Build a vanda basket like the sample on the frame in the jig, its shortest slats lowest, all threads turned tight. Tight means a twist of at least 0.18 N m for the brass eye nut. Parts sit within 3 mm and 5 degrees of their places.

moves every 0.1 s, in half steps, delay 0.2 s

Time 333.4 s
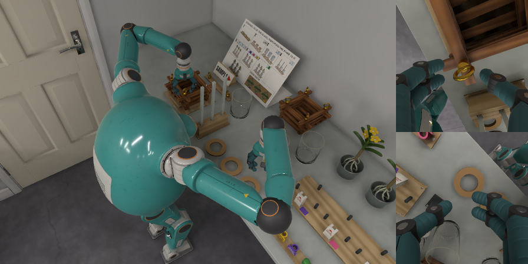C551 R556745408500600500403500524025t500478646i512521647m488520646e545688334 L482762528500600500594500535047t500533646i512469646m488469647e419708569

L504500501500388500500
L503500503501390499500
L501502504500390500500
L501500504500394500500
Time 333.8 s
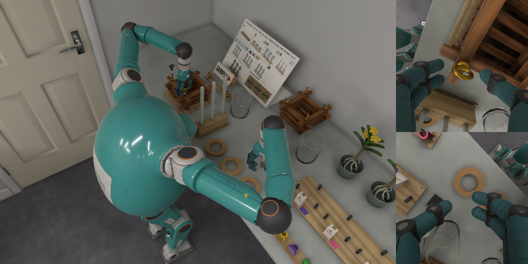C551 R556745408500600500403500524025t500478646i512521647m488520646e545688334 L483762528500600500537500593047t500533646i512469646m488469647e420707569

L501500504500412500500
L500500503500436500500
L500500503500466500500
hold
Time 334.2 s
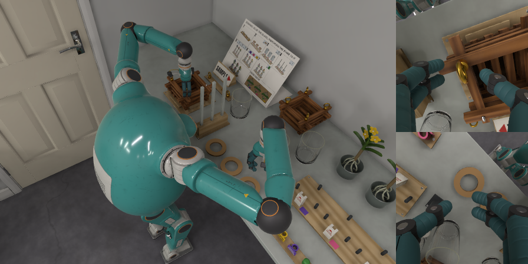C551 R556745408500600500403500524025t500478646i512521647m488520646e545688334 L483762529500600500473500596047t500533646i512469646m488469647e419707568

hold
hold
Lt500485501i500509502
Lt500481498i500516497
Lt500480497i500517496
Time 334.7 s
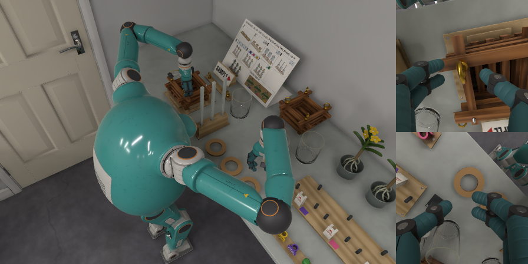C551 R556745408500600500403500524025t500478646i512521647m488520646e545688334 L483762529500600500469500595046t500532646i512469646m488469647e419707568

Lt500480494i500517495
Lt500483495i500514496
Lt500482494i500513497
Lt500482493i500513496
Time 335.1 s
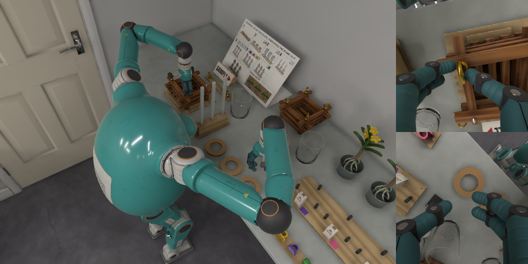C551 R556745408500600500403500524025t500478646i512521647m488520646e545688334 L483762529500600500469500595013t500509643i512488643m488469647e419707568

Lt500483492i500513495
Lt500482491i500513495
Li500510496
Lt500484490
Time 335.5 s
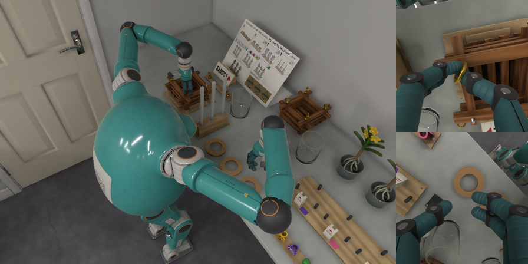C551 R556745408500600500403500524025t500478646i512521647m488520646e545688334 L483762530500600500469500595002t500500642i512493643m488469647e419707568

L500500494t500486488
Li500510495
L500500494500504500500
L500498494500522500500
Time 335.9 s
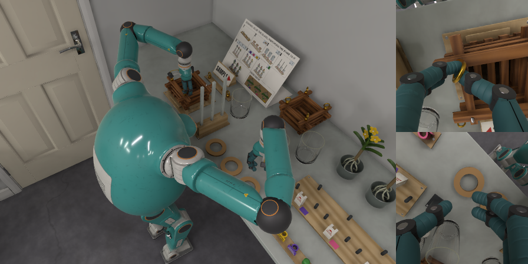C551 R557745408500600500403500524025t500478646i512521647m488520646e545688334 L483762530500600500469500595002t500500641i512493643m488469647e419707568

L500498494500548500500
L500498492500578500500e501498501
L499498490500600500500i500509496
L497498491499610501500
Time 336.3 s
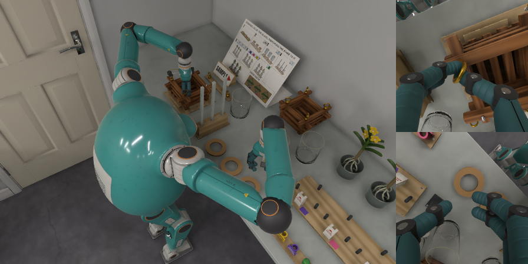C551 R557745408500600500403500524025t500478646i512521647m488520646e545688334 L483762529500600500502500600002t500500641i512493643m488469647e419707568

L497498491499612501500t500486490
L496498493500612500500
L494498494500612500500
L493498496500612500500
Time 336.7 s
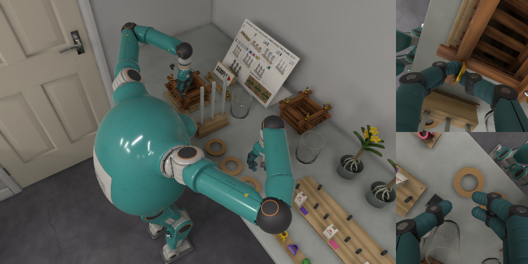C551 R557745408500600500403500524025t500478646i512521647m488520646e545688334 L482762528500600500574500567002t500500641i512493643m488469647e420708569

L493498499500612500500e496496499
L492500500499612501500
L490500501499612501500
L490500504500612500500
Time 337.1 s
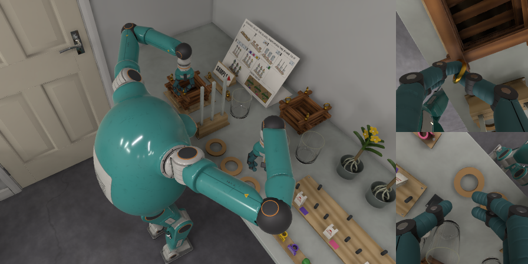C551 R557745408500600500403500524025t500478646i512521647m488520646e545688334 L482762528500600500600500491002t500500641i512493643m488469647e419708569

L491500506500612500500
L494502506500612500500
L496502507500612500500
L497502508500612500500
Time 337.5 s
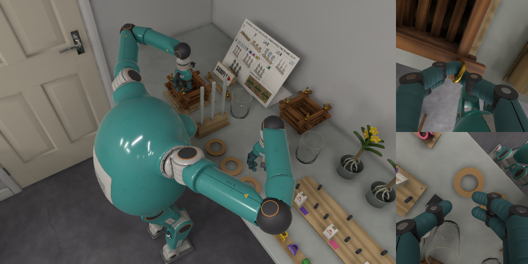C551 R556745408500600500403500524025t500478646i512521647m488520646e545688334 L481762528500600500561500421002t500500641i512493643m488469647e418709569

L499502510500612500500e496498499
L500500511500610500500e496496499
L503500511500610500500
L504500510500612500500
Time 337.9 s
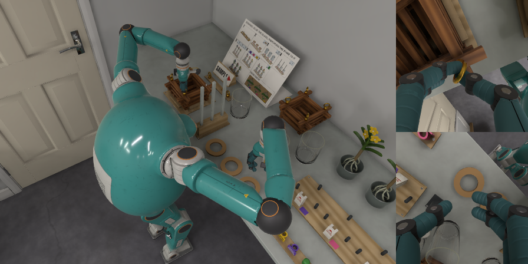C551 R556745408500600500403500524025t500478646i512521647m488520646e545688334 L480762529500600500483500402002t500500641i512493643m488469647e417710568

L504502510500612500500
L506502509500610500500
L507502507501612499500
L508500503501612499500
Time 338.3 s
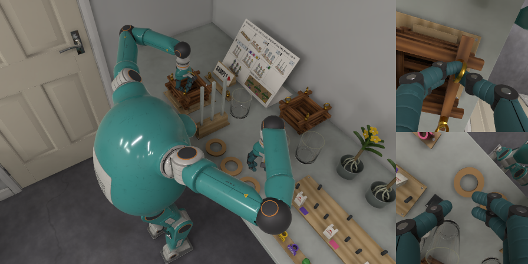C551 R556745408500600500403500524025t500478646i512521647m488520646e545688334 L481762530500600500416499446002t500500641i512493643m488469647e417712569

L510500501500608500500e510504501
L508500500500588500500
L506500500500564500500i500511496
L506500500500536500500i500510496
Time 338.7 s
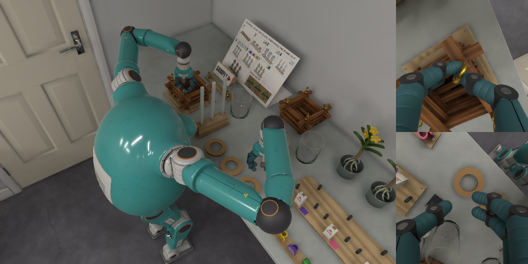C551 R556745408500600500403500524025t500478646i512521647m488520646e545688334 L481762530500600500402500518002t500500641i512493643m488469647e418713569

Li500514494
hold
hold
hold
